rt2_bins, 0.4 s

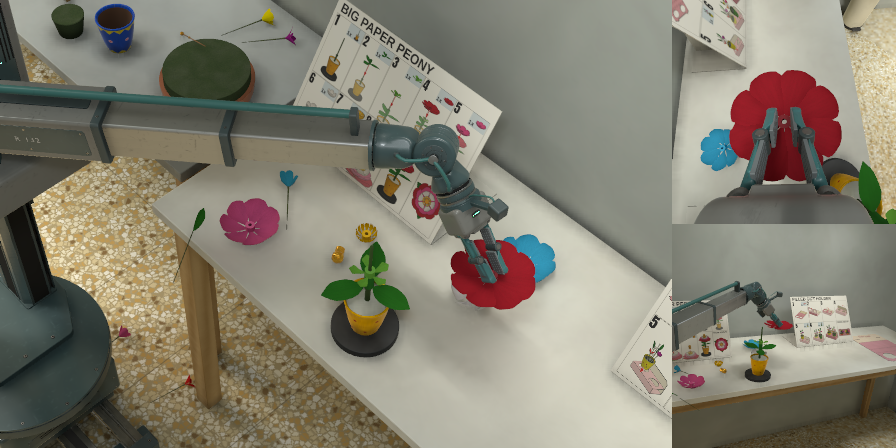R 903 497 210, 67 -2 -74, -3 -100 0, 16. Base. Camera 1472 -482 1710, -43 45 -79, 70 71 3

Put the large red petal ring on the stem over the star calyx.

0 85 85 169 128 128 150 221 128 128 128
